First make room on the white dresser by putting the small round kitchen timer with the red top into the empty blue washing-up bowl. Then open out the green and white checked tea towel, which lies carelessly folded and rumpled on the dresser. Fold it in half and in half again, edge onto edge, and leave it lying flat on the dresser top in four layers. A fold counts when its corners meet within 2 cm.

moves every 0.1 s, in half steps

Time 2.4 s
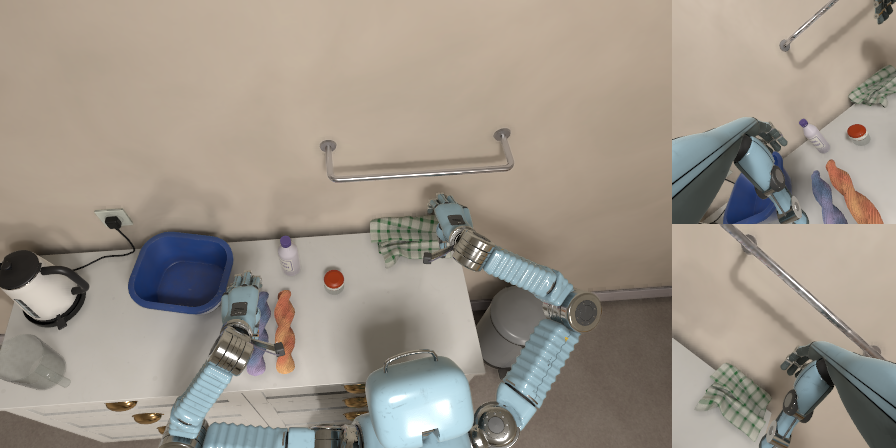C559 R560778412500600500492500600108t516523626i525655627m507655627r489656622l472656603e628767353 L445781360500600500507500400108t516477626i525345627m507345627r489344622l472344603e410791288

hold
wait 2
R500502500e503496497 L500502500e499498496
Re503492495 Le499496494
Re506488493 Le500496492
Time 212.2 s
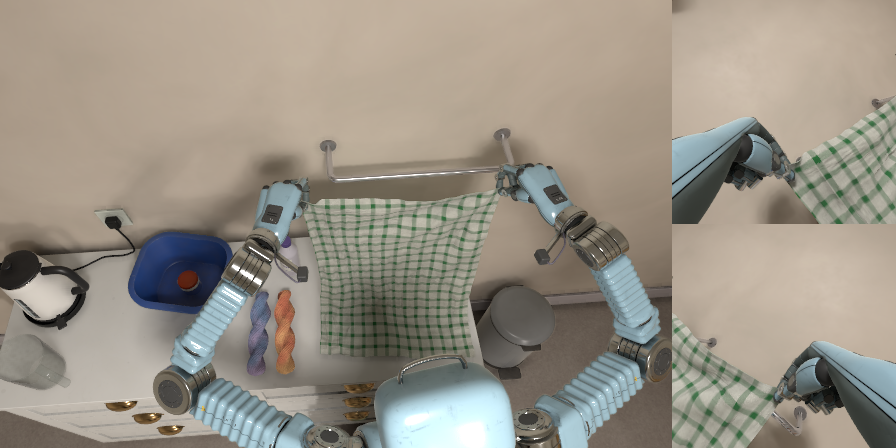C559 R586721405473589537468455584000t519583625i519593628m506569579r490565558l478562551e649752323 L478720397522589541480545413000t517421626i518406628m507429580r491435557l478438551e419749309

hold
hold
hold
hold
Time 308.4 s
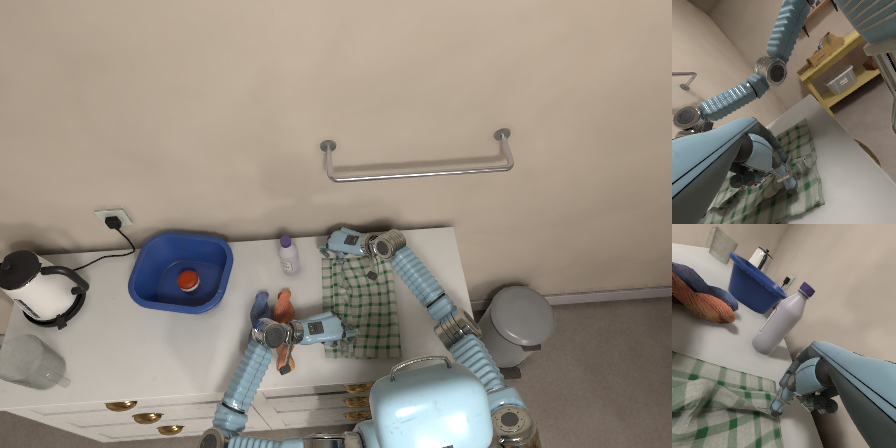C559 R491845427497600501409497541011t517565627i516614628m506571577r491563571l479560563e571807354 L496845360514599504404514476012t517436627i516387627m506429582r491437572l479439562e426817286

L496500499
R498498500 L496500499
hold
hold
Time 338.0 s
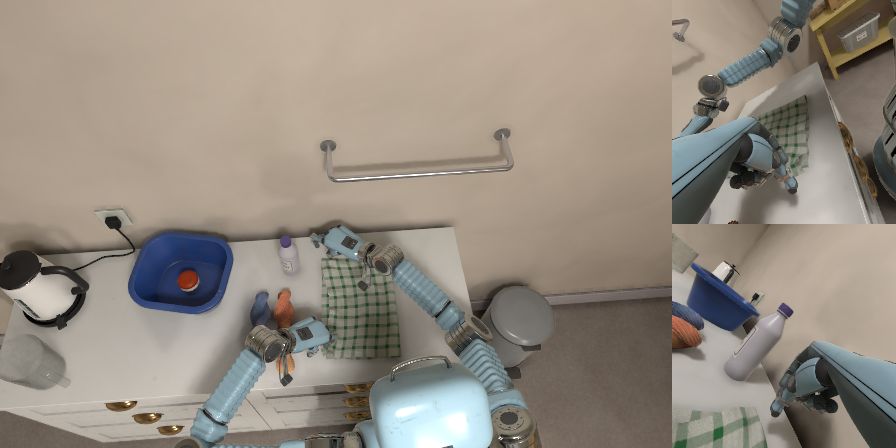C559 R485835430474595516420470551010t517565627i516614628m506569581r491563572l479560563e579813352 L481838353485598491416482448012t517436627i516386627m507430582r491437572l479439563e416801279

R551482517497486495500 L544498524503484497500
R544490516497486497500 L538506521503484497500
R530490511498490498500 L530506515503488497500
R515494505 L515504505
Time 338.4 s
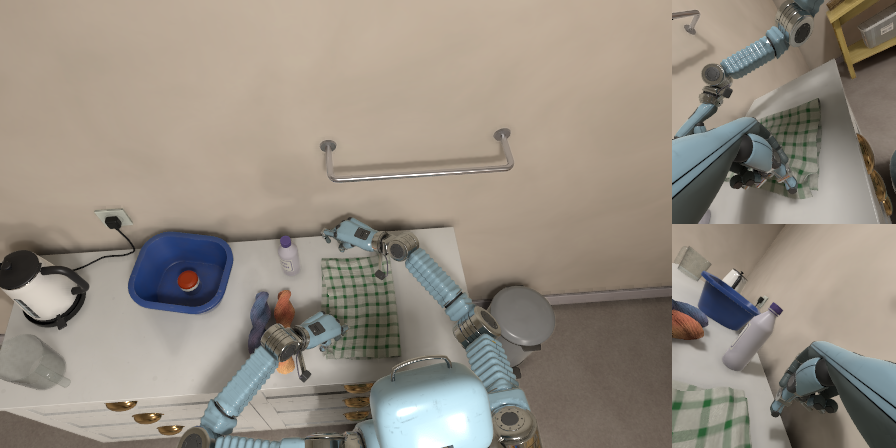C559 R493833433475596513415472545010t517565627i516614628m506569581r491563572l479560563e583808355 L489839357488599491422485440012t517436627i516386627m507430582r491437572l479439563e418805285

R506498501
hold
hold
hold
hold
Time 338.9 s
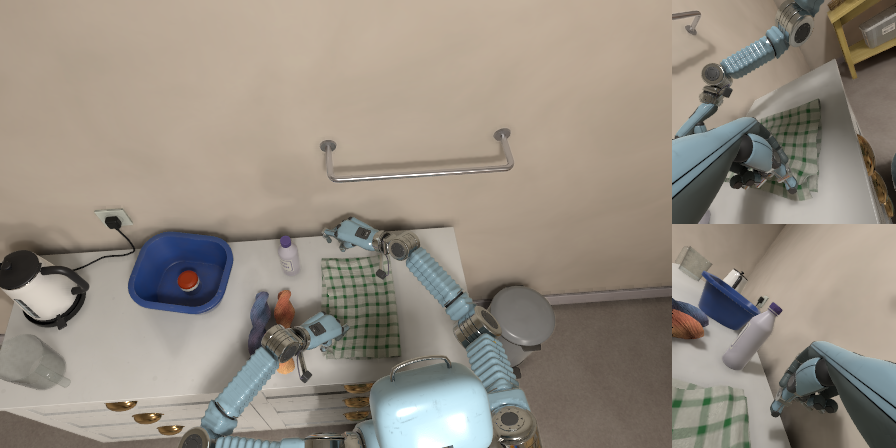C559 R493833433476596513415473545010t517565627i516614628m506569581r491563572l479560563e583808355 L489839357489599491422485440012t517436627i516386627m507430582r491437572l479439563e418806284

R513500499 L497508495
R527500500500498500500 L494516489500498500500
R549498499498496500500 L493522484
R568498499498496498500t500500499 L491524484
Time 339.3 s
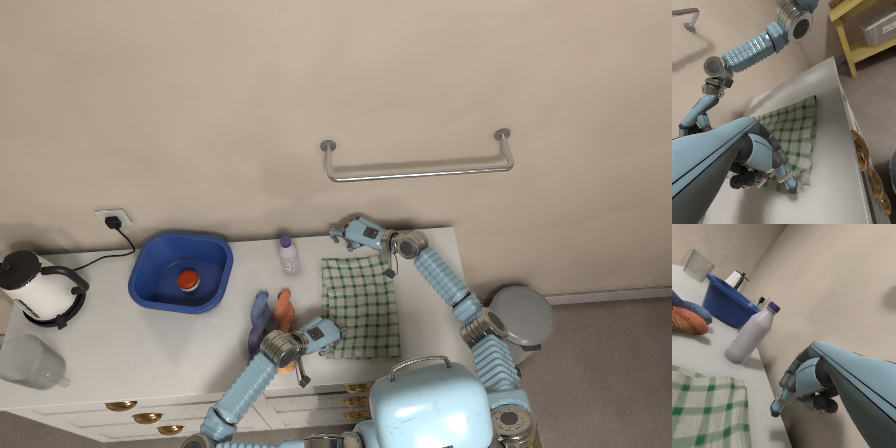C559 R501833433476596512414473544010t517565627i516614628m506569581r491563572l479560563e588808354 L487843355489599491422486439012t517436627i516386627m507430582r491437572l479439563e418806281

R580498499498496498500 L491520486502500498500
R584498498498494498500 L492514488
R580498499498494498500 L492508488500500500500
R574500500498494498500 L493502486
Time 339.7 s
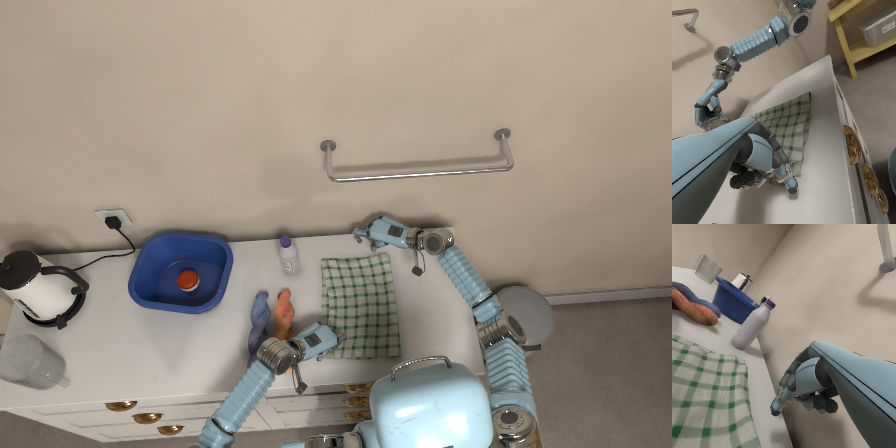C559 R519833432477597511412475540009t517566627i516614628m507569581r491563572l479560563e599809352 L486846352490599492422487439012t517436627i516386627m507430582r491437572l479439563e418807275

R556498498 L491500486
R537498498 L491500486
R516498500 L490500488
L490500488
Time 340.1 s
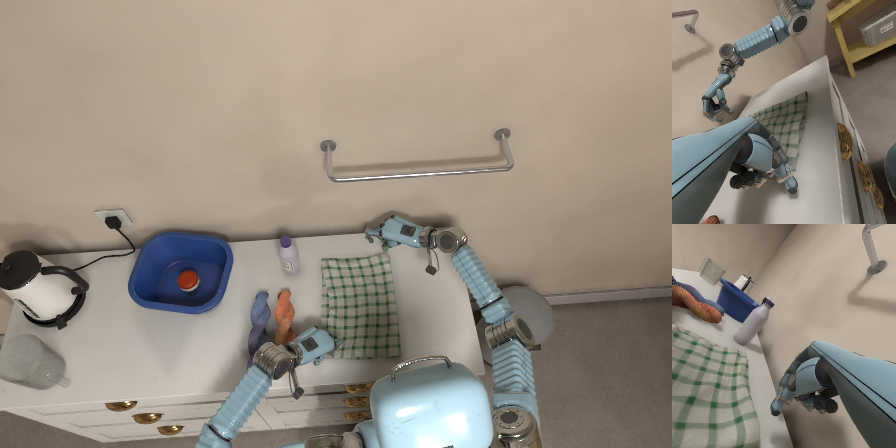C559 R526832432477597510411475539009t517566627i516614628m507569581r491563572l479560563e604809351 L484846349489599492422487439012t517436627i516386627m507430582r491437572l479439563e418805271

R500500500 L492502490
L496506491
L497508495
L498508498
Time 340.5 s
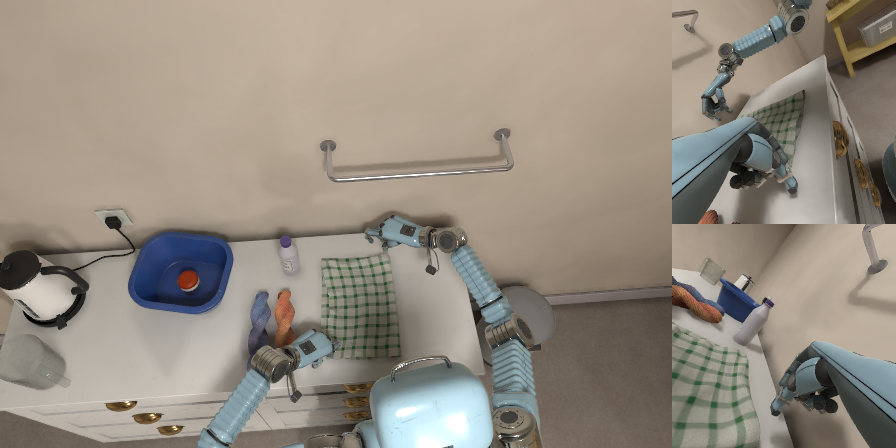C559 R526832432478597510411475539009t517566627i516614628m507569581r491563572l479560563e604809351 L483847348489599492422487439012t517436627i516386627m507430582r491437572l479439563e418804268

hold
Li501500500
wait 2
R500512498
R501526494
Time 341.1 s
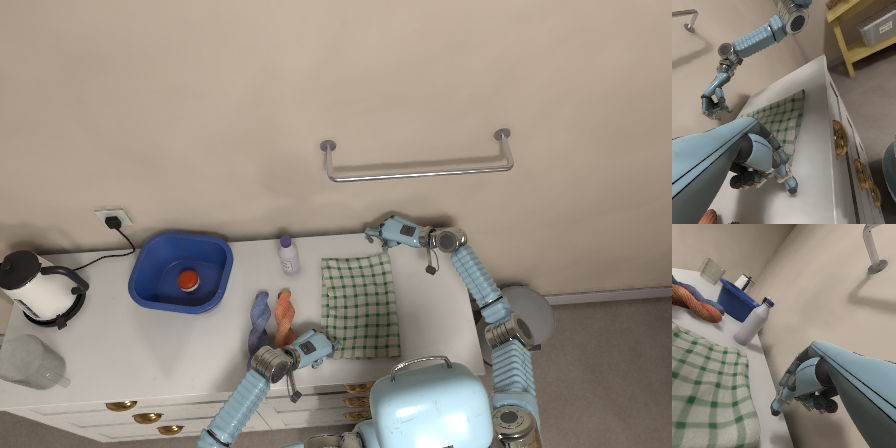C559 R526833432478597510411475539009t517566627i516614628m507569581r491563572l479560563e604809351 L483847348489599492422487439012t517436627i517387627m507430582r491437572l479439563e418805268

R504536493
R504538493
R503532495t500499500
R502528498e500504498
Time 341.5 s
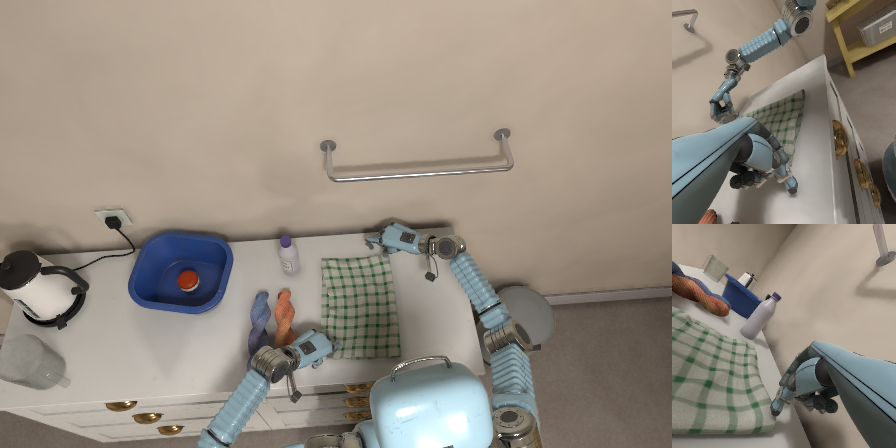C559 R526841431478597510411475539009t517566627i516614628m507569581r491563572l479560563e603813348 L483847348489599492422487439011t517436627i517387627m507430582r491437572l479439563e418805268

R502524500
R504520501t499499500
R500506498 Li499500501
R500488500
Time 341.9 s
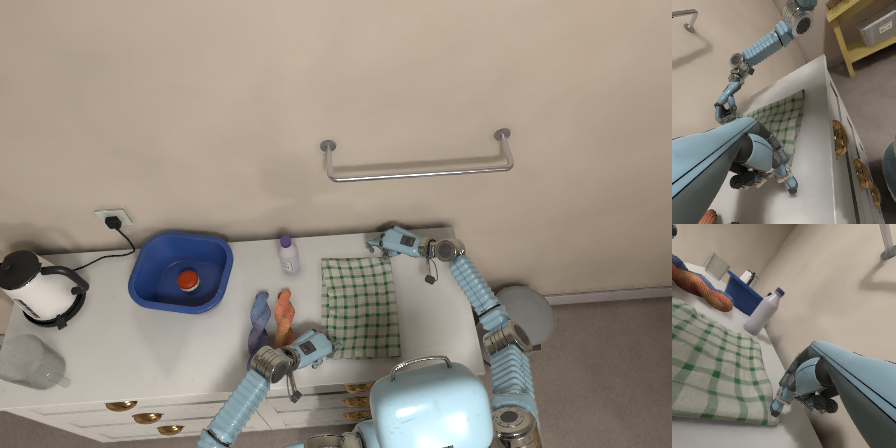C559 R526845431477597510411475539010t518565627i516614628m507569581r491563572l479560563e603814348 L483847348489599492422487439011t517436627i516387627m507430582r491437572l479439563e418805268

R498470500
R488460497t499500500
R464468494500502500500 L498502500
R439484491502506502500
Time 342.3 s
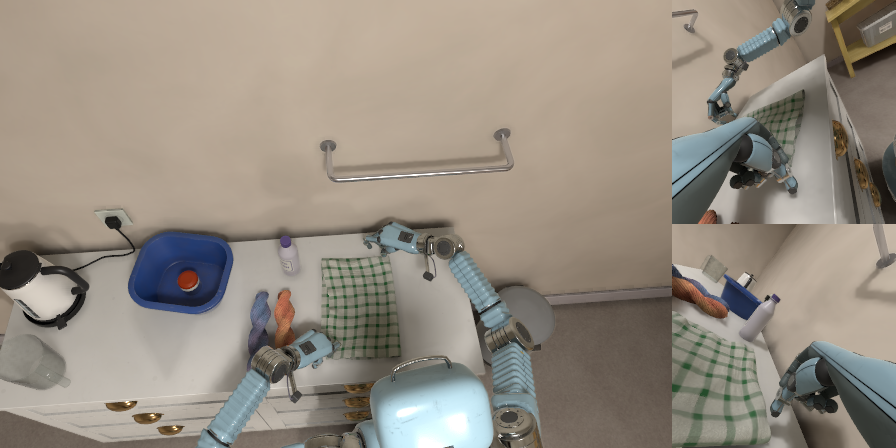C559 R525839431478597510412475540010t517564627i516614628m507569581r491563572l479560563e603812349 L483847348489599492422487439011t517436627i516387628m507430582r491437572l479439563e418804268

R417494488501510504500
R406498488501510504500
R405500487503510503500
R403500485503512503500 Li501500500
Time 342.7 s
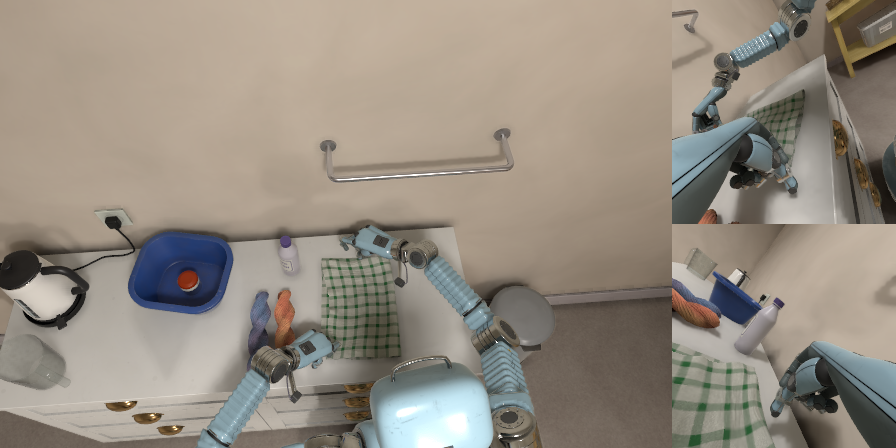C559 R504838428476596513415473546010t517564627i516614628m507569581r491563572l479560563e594814350 L483847348490599492422487439011t517436627i516387628m507430582r491437572l479439563e418804268

R403500485503512505500
R409500486503510505500
R429506489503508503500
R449512491502506502500
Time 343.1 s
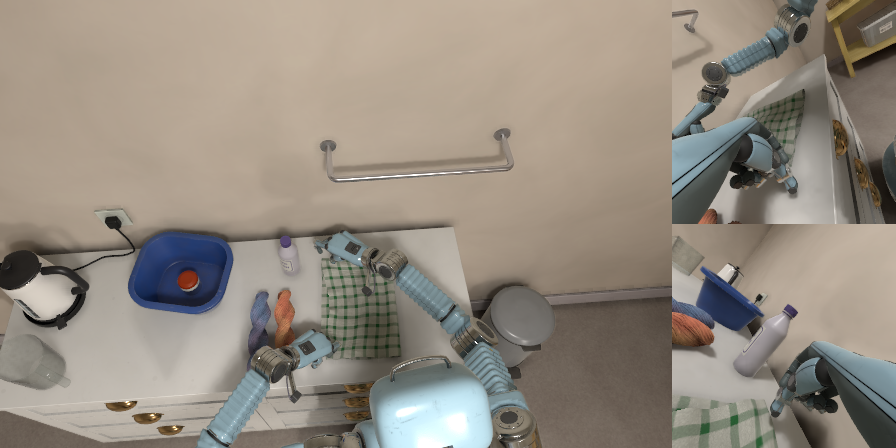C559 R484838425475595516420470552010t517564627i516614628m507569581r491563572l479560563e581815350 L482847348490599492422487439011t517436627i517387627m507430582r491437572l479439563e418804268

R470522496
R488526499
R498526502
R497520503 Li499500500
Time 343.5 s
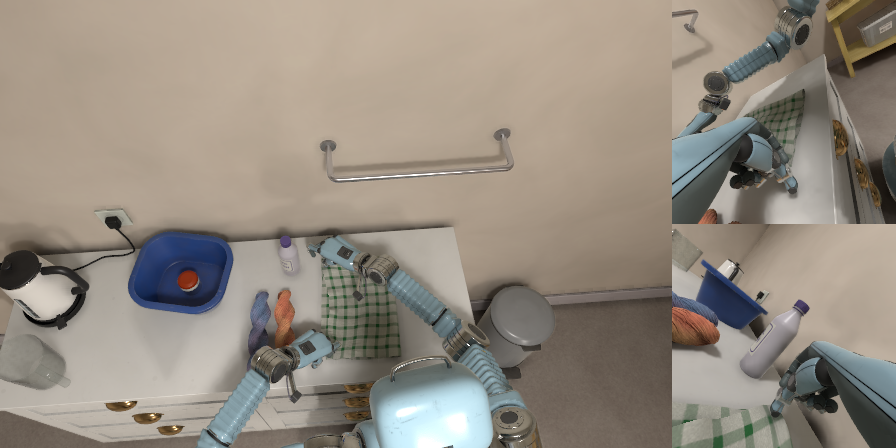C559 R480843425474595517421469553010t517564627i516614628m507569581r491563572l479560563e577817349 L482847348489599492422487439011t517436627i517387627m507430582r491437572l479439563e418804268

R498512508
R499504512
R501502515 Li500499500
R499502514
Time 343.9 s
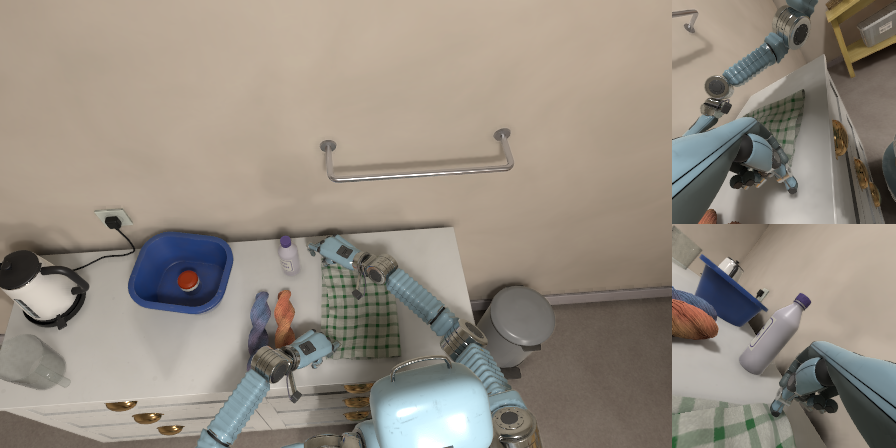C559 R480845427474595516421469553011t517564627i516614628m507569581r491563572l479560563e575815349 L483847348490599492422487439011t517436627i516387627m507430582r491437572l479439563e418804268

R500504510
R501508504
hold
R500504500
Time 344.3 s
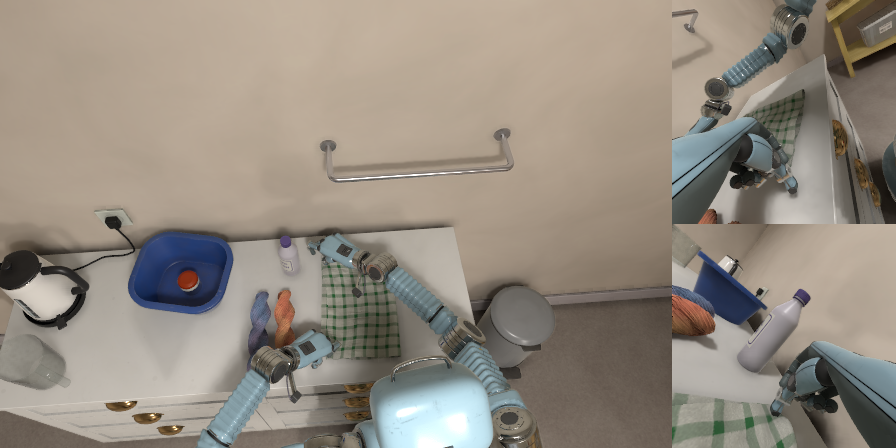C559 R480846429474595517421469553010t517564627i516614628m507569581r491563572l479560563e574814350 L482847348489599492422487439012t517436627i516387627m507430582r491437572l479439563e418804268

hold
Rt498500500
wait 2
Rt498500500
hold
R500498500 L500498500
R502490500 L500490500
R503482503 L498484502500500502500
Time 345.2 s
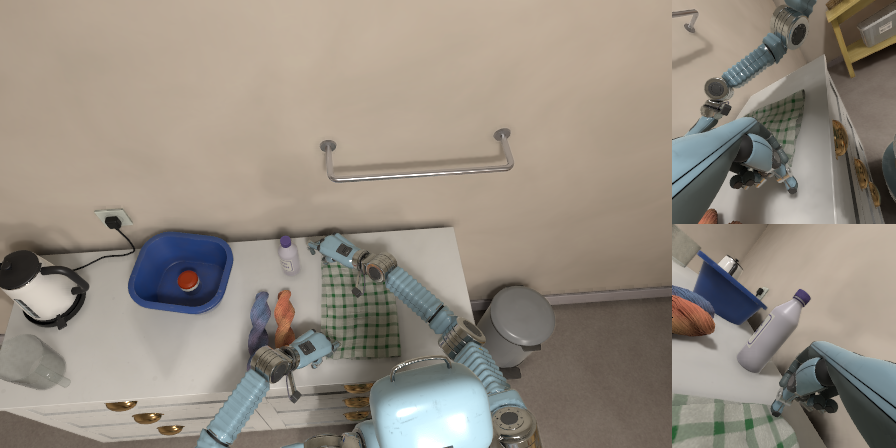C559 R480845429474595516421470553010t516565627i516614628m506569581r491563572l479560563e575814350 L482847348489599492422487439012t517436627i516386627m507430582r491437572l479439563e418804268

R505476503t499500500 L497478503
R515474507500498500500 L492474510
R528470512500494498500t500500499 L485472523e495492521
R537466516498490498500 L479470532e496492528
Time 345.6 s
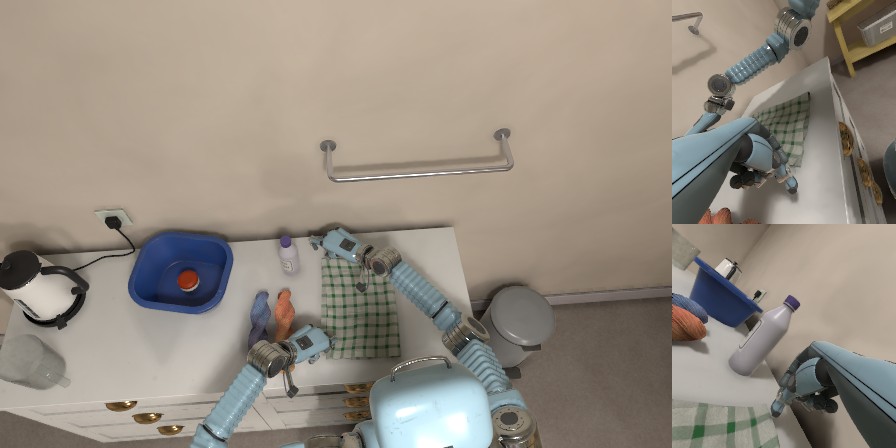C559 R483840430475595516420470551010t516565627i516614628m506569581r491563572l479560563e577812352 L480841351489599492422486439012t517436627i516386627m507430582r491437572l479439563e416802271

R545466518497488497500 L476468536
R539468517498490498500t499499500 L479470532
R528478510498492498500 L485478523
R517486506 L491488512
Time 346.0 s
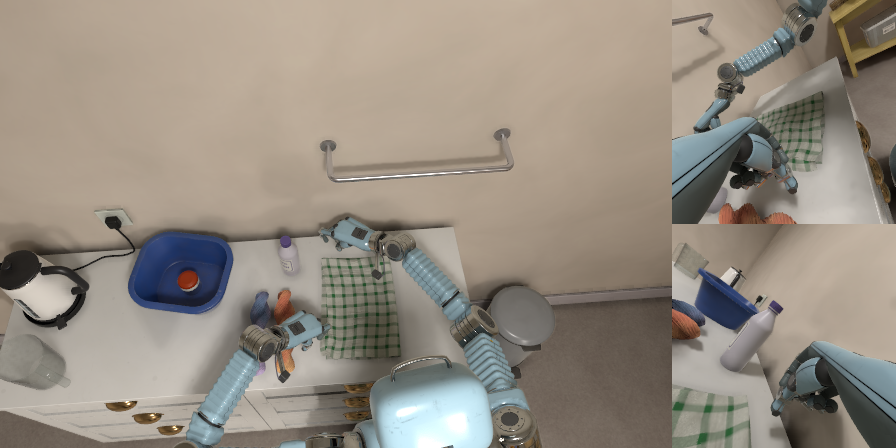C559 R491834434475596513415472545010t517565627i516614628m507569581r491563572l479560563e582807355 L476835357489599491422486439012t517436627i516386627m507430582r491437572l479439563e415799277

L495494505
hold
R500500500t500499500
hold
R494502499 L503504495
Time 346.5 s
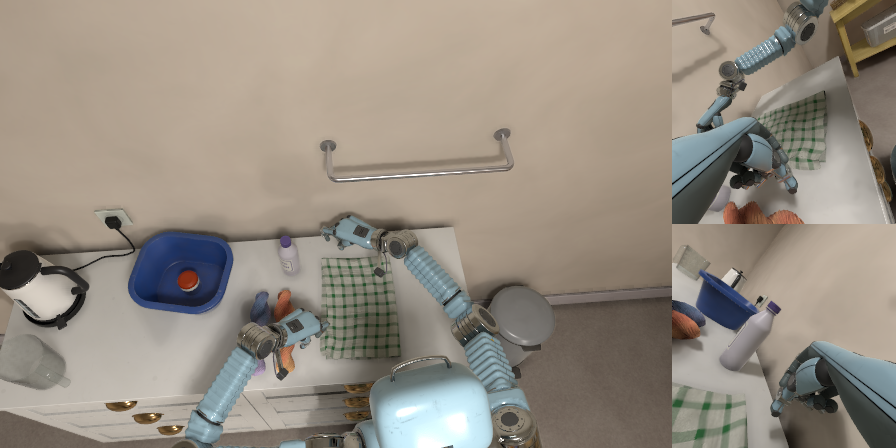C559 R492833434476596513415473545010t517565627i516614628m507569581r491563572l479560563e582806356 L475835358489599491422486439012t517436627i516386627m507430582r491437572l479439563e415799278

R482508496502504500500 L509510486
R468516495502508502500 L513516476
R453522492501510504500 L517522467
R449524491502510502500 L520524463
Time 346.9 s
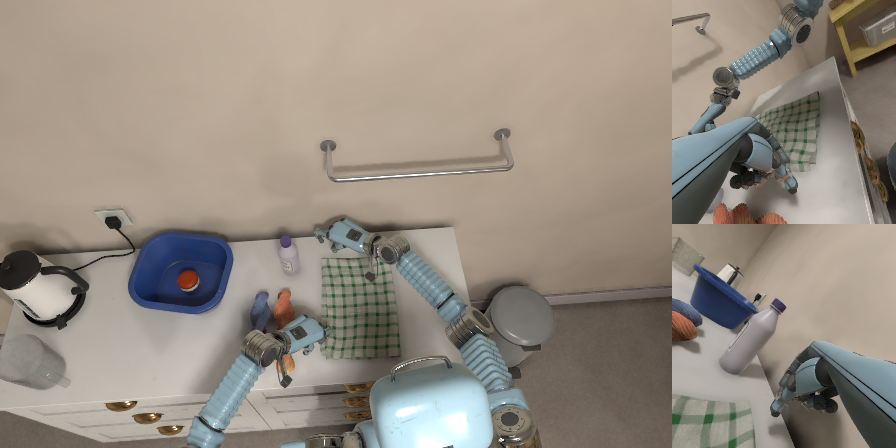C559 R485836433475596514418471549010t517565627i516614628m507569581r491563572l479560563e577808354 L478838353489599491422486439012t517436627i516386627m507430582r491437572l479439563e416800273

R453524492503510503500 L517524467
R466522495503508503500 L514522474
R482522496 L507520485
R494520499 L502520492
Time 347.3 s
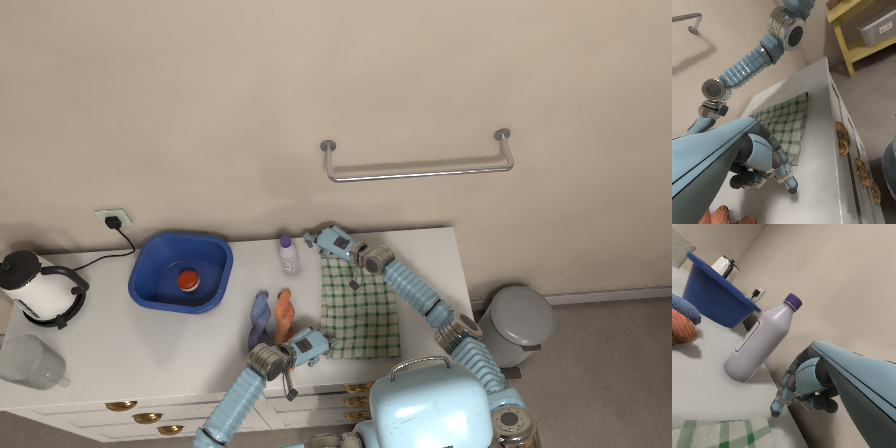C559 R477841432474595517421469553010t517565627i516614628m507569581r491563572l479560563e571810352 L480843348489599492422486439012t517436627i516386627m507430582r491437572l479439563e417802268

R500518502 L501520496
R502520502 L500518498
R500518500 L500518498
R500516500 L500516498
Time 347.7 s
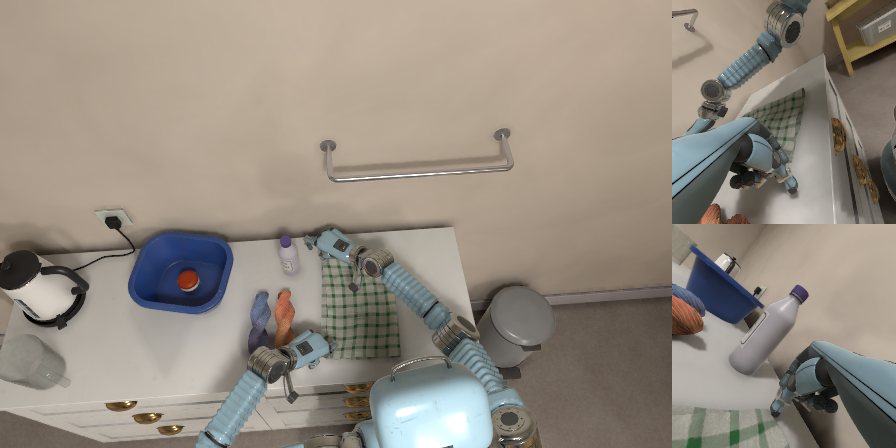C559 R477845432474595517421469553010t517565627i516614628m507569581r491563572l479560563e570811351 L480847347489599491422486439012t517436627i516386627m507430582r491437572l479439563e418804267

hold
R500502500t499500500 Li500500501
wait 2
Rt498500500
R500496500 L498498500
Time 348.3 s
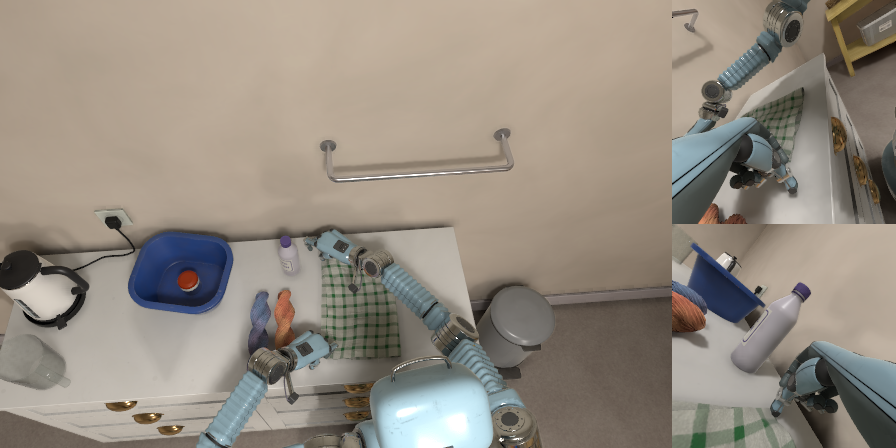C559 R477847432474595517421469553010t517565627i516614628m507569581r491563572l479560563e569811351 L481848347489599492422486439011t517436627i516387627m507430582r491437572l479439563e418804267

R500484500 L500488498
R504476499 L500478502
R513472499500498500500t499500500 L499474506
R527470500498496500500 L493472515
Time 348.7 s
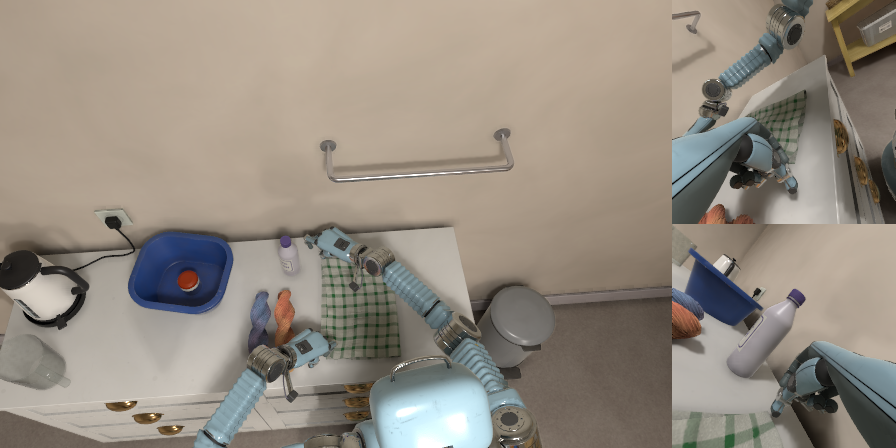C559 R478843432474595517421469553010t516565627i516614628m506569581r491563572l479560563e572810352 L480845348489599492422486439012t517436627i516387628m507430582r491437572l479439563e417802268

R545464500498492498500 L486470526
R560462499498490498500t499500500 L480468535
R564460498498490498500 L480466536
R556466498497490497500e549484509 L483470531
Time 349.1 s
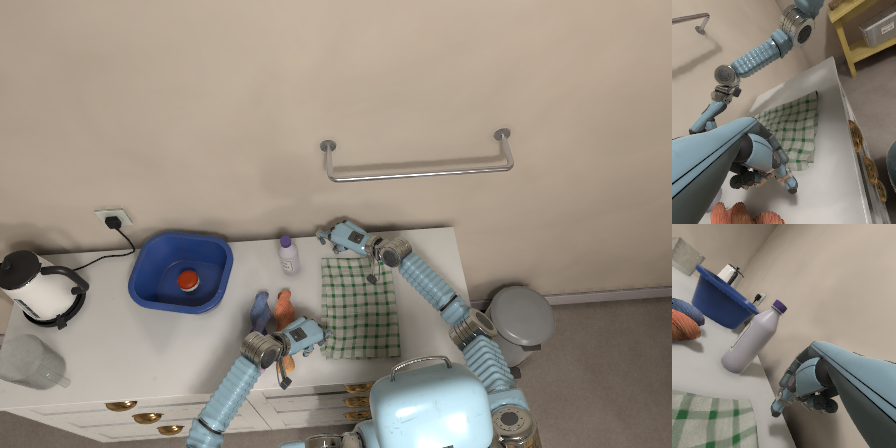C559 R490834432475596515417471548010t516565627i516614628m506569581r491563572l479560563e582809354 L476837355489599491422486439012t517436627i516387628m507430582r491437572l479439563e415799274

R541474499e537484508 L487480522
R525484499498496500500 L491488512
R511494498t500499500
hold
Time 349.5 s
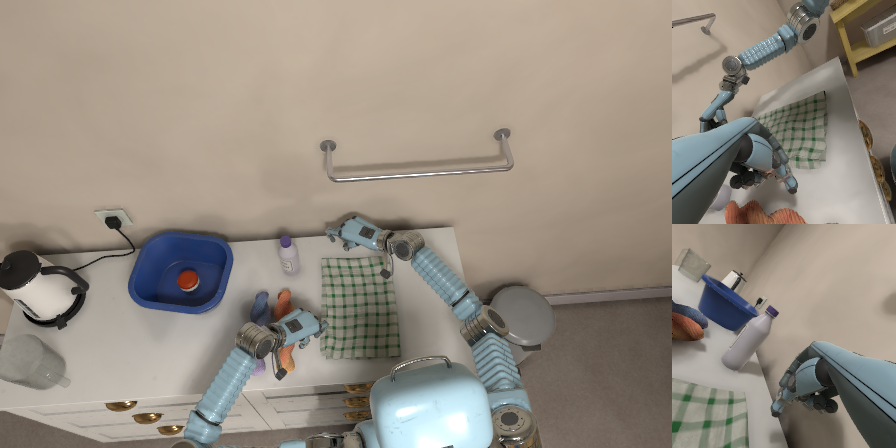C559 R496831432475596513415472545010t517565627i516614628m506569581r491563572l479560563e588807355 L474834358489599491422486439012t517436627i516387628m507430582r491437572l479439563e415798277

hold
hold
R510496492502502500500t500488501i500512500 L500496500t499512501i500487500
R524490483502504502500t500481501i500520500 L498490500t499519501i500480500
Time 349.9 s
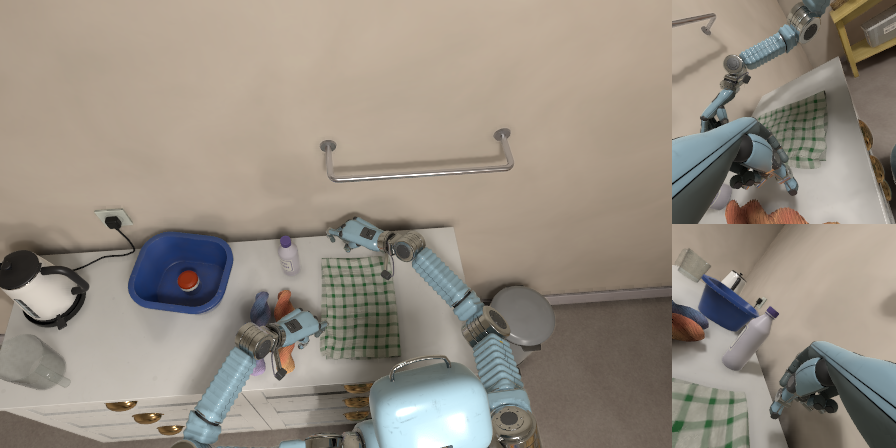C559 R497830431475596514416472546019t517559628i516620628m506569582r491563572l479560563e589807355 L474834358489599491422486439020t517441628i516380628m506431582r491437572l479439563e415797277

R548484469503508507500t500484501 L494478499t499516500i500483499
R567478457504512509500t499489500 L492470498t499510499
R576478443506514510500 L490464498
R578480433508516510500 L488462497
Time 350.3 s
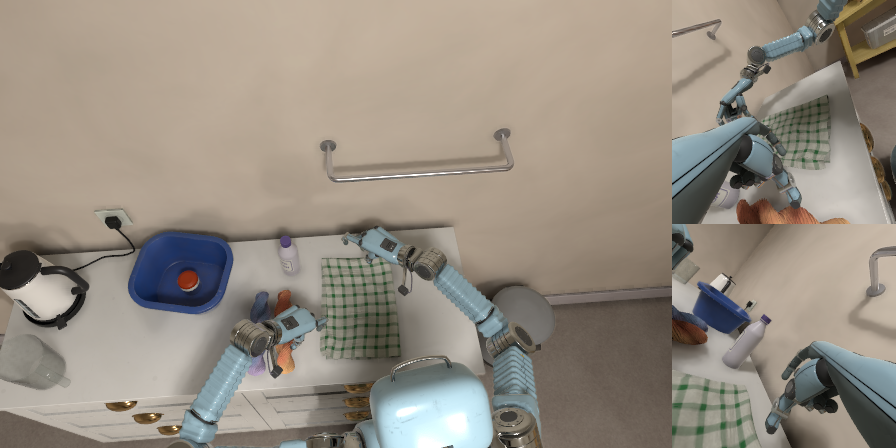C559 R512825421471593520423464552040t517545628i516633628m507569582r491563572l479560563e605815347 L472827358489599492422486439037t516453628i516367627m507431582r491437572l479439563e414794277

R576486423510518512500 L482464496500502498500
R570494415510518512500t499500500 L480466498503502495500
R563502409512518513500e543570387 L480470498503502495500
R559506407512518513500e528570371 L480472498503502495500
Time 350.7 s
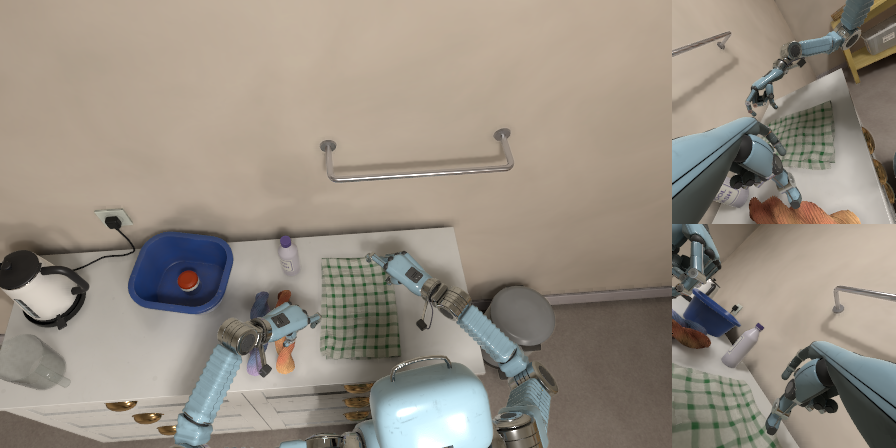C559 R526824403466588533435452559040t516545628i516633628m507569582r491563572l479560563e619828325 L468820357492599494421490440038t516453628i516367627m507431582r491437572l479439563e413793275

R559508407512520511500e520562363 L480472498505502495500t500502500
R559506407514520511500e514550354 L480472496505502495500
R559506407513520513500e508538344 L480470498503500495500t500502500
R557508408512518513500e501522338 L480470498503500495500
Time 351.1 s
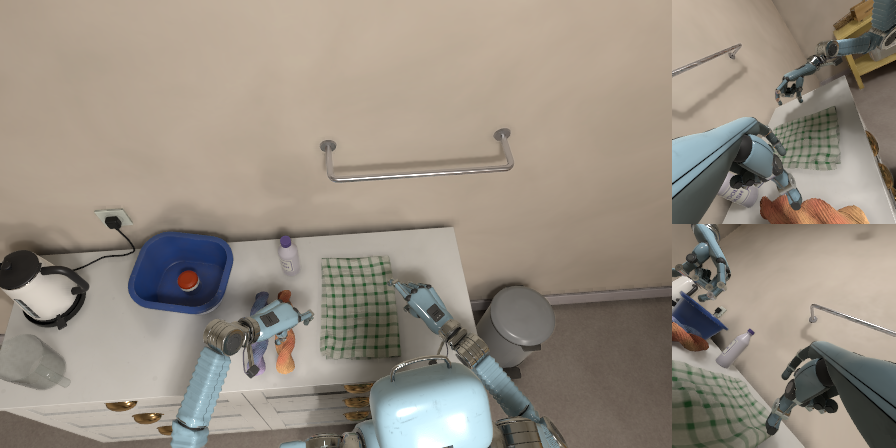C559 R539825383464581547449441562040t516545628i516633628m507569582r491563572l479560563e623840293 L464813357497600497420496440039t516455628i516367627m507431582r491437572l479439563e413793273

R552508413512518511500e495504343 L480474498503502497500
R547508424510516508500e492490357 L482478498503502497500
R535506444507512506500e493484394 L488482499503502497500
R522504466505508505500e494486435 L494490501
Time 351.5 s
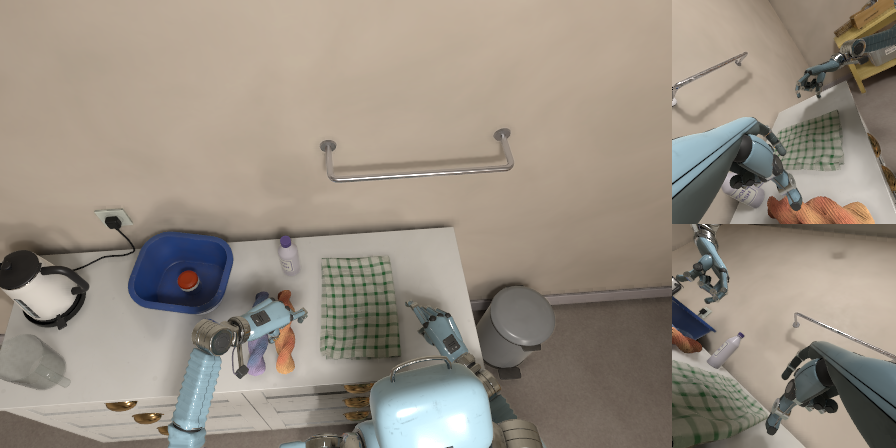C559 R548826370464575556459434563040t516545628i516633628m507569582r491563572l479560563e621839263 L461809357499600500419499441040t516455628i516367627m507431582r491437572l479439563e413794273

R511504486e497494469 L498494502
Re500498492 L498498500
hold
hold
hold
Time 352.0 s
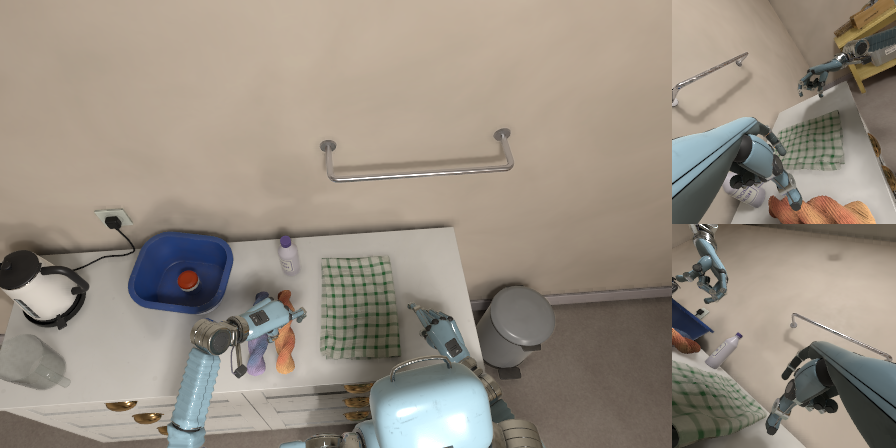C559 R549826368464574557461433563040t516545628i516633628m507569582r491563572l479560563e621838259 L460809357499600500419499441040t516455628i516367627m507431582r491437572l479439563e413793273

hold
Re491504496
Re474510488
Re461514483
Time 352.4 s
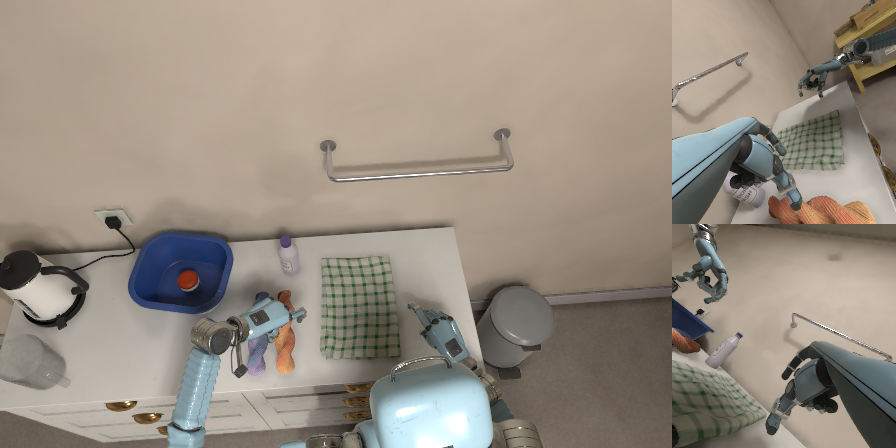C559 R549826368464574557460433563040t516545628i516633628m507569582r491563572l479560563e619839258 L460809357499600500419499441040t516455628i516367627m507431582r491437572l479439563e413793273

Re453514481
Re449514483
R498500498e446514484
R495502497498496498500e469510493
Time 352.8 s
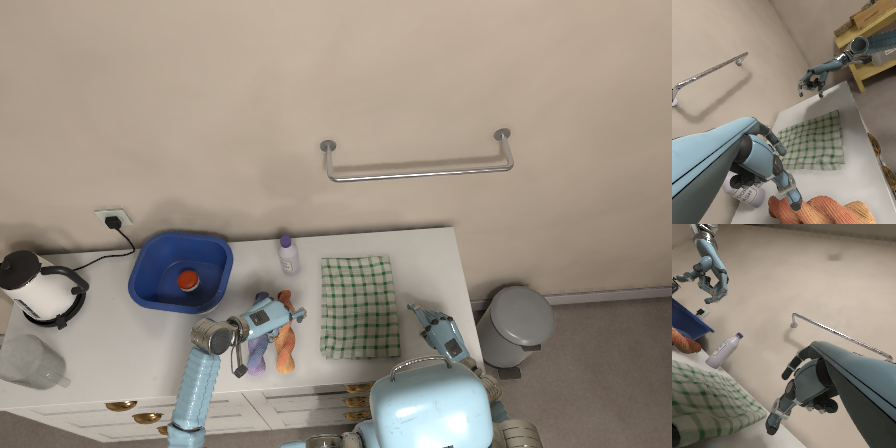C559 R548826368464574557460433563040t516545628i516633628m507569582r491563572l479560563e608842254 L460809357499600500419499441040t516455628i516367627m507431582r491437572l479439563e413793273

R493504496495494495500e485506505
R485508495492488492500e418520502
R474512490490480490500e339528508
R463510484490472488500e371520527
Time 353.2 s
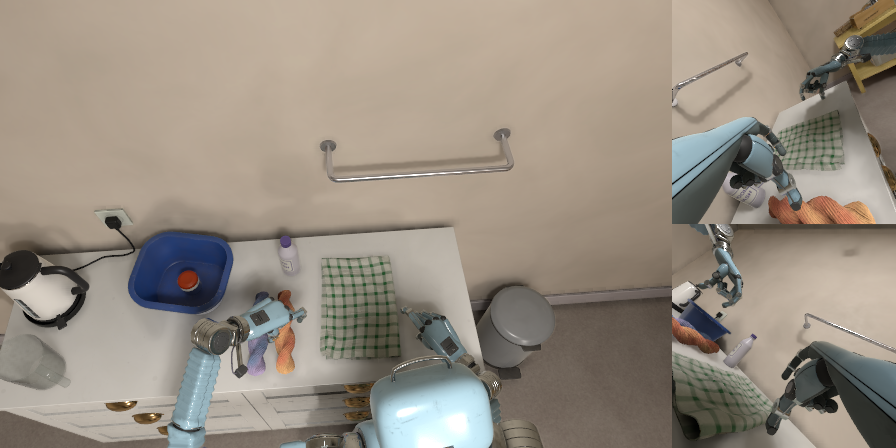C559 R545828366463579549451439562040t516545628i516633628m507569582r491563572l479560563e589846255 L460808357499600500419499441040t516455628i516367627m507431582r491437572l479439563e413793273

R459512481487470485500e457514546
R463514480485470484500e519516555
R462514479485470484500e550514560
R459514481485470482500e565510569
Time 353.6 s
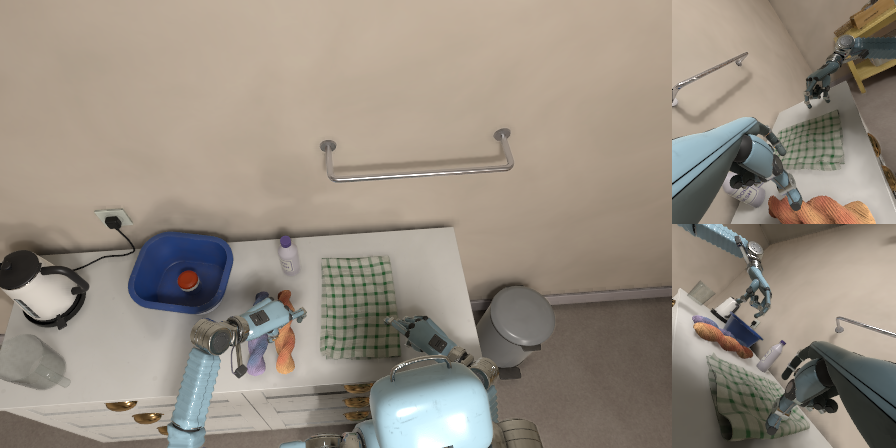C559 R535832360464588531429453552040t516545628i516633628m507569582r491563572l479560563e588849266 L460809357499600500419499441040t516455628i516367627m507431582r491437572l479439563e413794273

R461514481485470484500e567504576
R467516484487474485500e562498573
R472514488488476487500e553492567
R479514491492484492500e535492545
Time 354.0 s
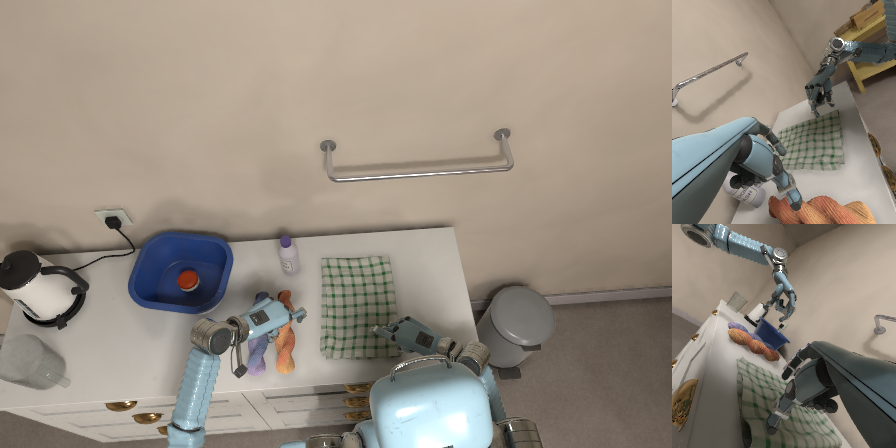C559 R528835356470594516416466541040t516545628i516633628m507569582r491563572l479560563e601848282 L460808357499600500419499441040t516455628i516367627m507431582r491437572l479439563e413793273

R489518495495492497500e515498516
R496522501e503500497
R501524504e500500490
R501524504e501500486
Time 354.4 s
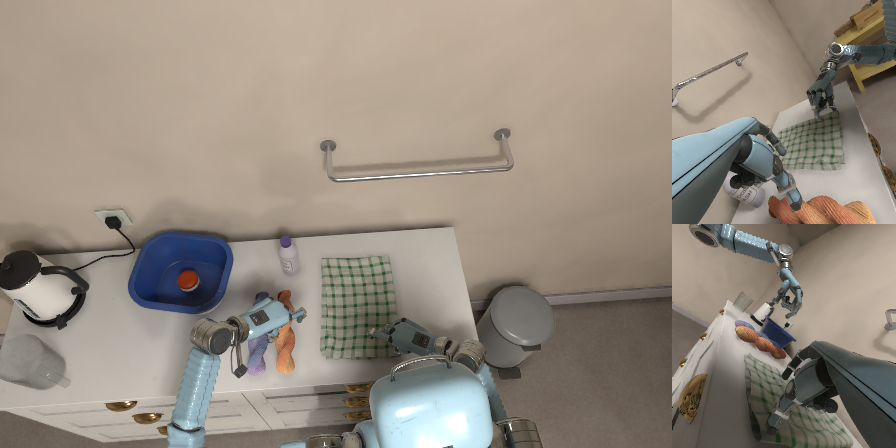C559 R527840357470594513414467540040t516545628i516633628m507569582r491563572l479560563e603848283 L460809357499600500419499441040t516455628i516367627m507431582r491437572l479439563e413793273

R501524504e503500488
R501506504e500498500
R501486504e499500514
R500470516e497500534
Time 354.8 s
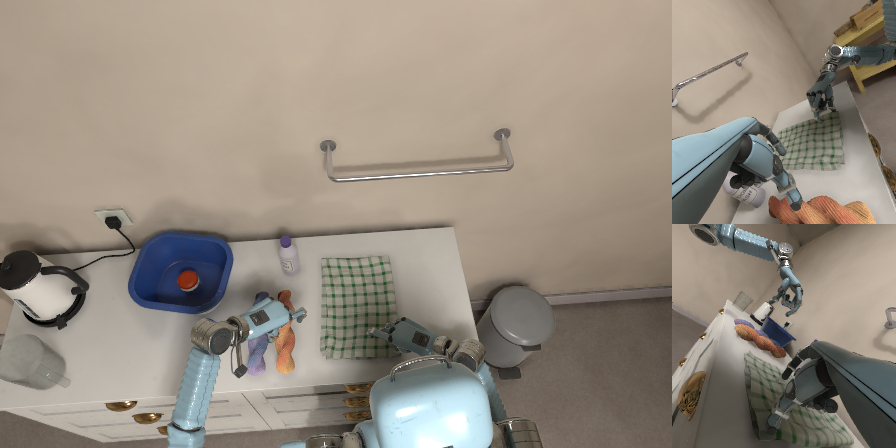C559 R527840358470594514415467540040t516545628i516633628m507569582r491563572l479560563e603848283 L460809357499600500419499441040t516455628i516367627m507431582r491437572l479439563e413793273

R499468533e494498554
R497478559e493494570
R495492581e491490580
R496498585e490488574
